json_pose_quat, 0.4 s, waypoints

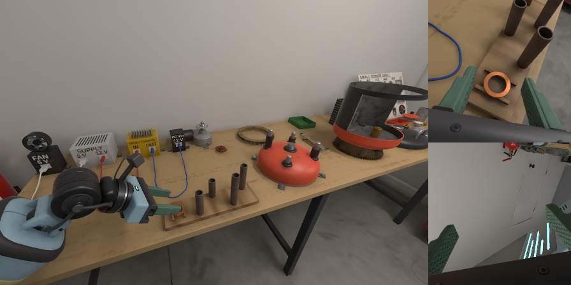R 358 -274 401, 36 93 -7, -85 30 -42, 110. L 564 115 68, 44 -64 -63, -82 -57 1, 57. Base. Camera 245 -1 435, 86 -1 -50, -1 -100 0
{"right": {"position": [0.358, -0.274, 0.401], "rotation": [0.633, -0.533, 0.501, 0.253], "gripper": 0.110}, "left": {"position": [0.564, 0.115, 0.068], "rotation": [0.203, 0.802, -0.415, 0.380], "gripper": 0.057}, "base": [0.000, 0.000, 0.000]}

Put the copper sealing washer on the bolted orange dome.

{"left": {"position": [0.569, 0.103, 0.036], "rotation": [0.203, 0.802, -0.414, 0.380]}}
